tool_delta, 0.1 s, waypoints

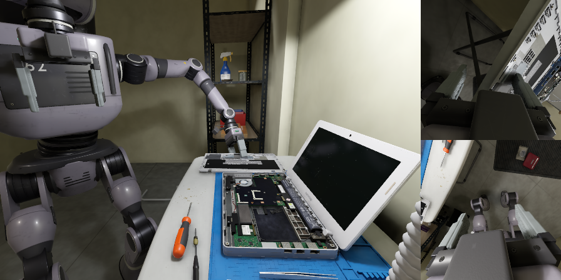R -280 24 380, 0 100 0, -75 0 -66, 94. L 118 311 791, 19 83 -52, 28 -56 -78, 94. Camera 298, -1 28 96, 100 3 0

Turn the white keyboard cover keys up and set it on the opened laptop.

R500499500 L509479493504500501500
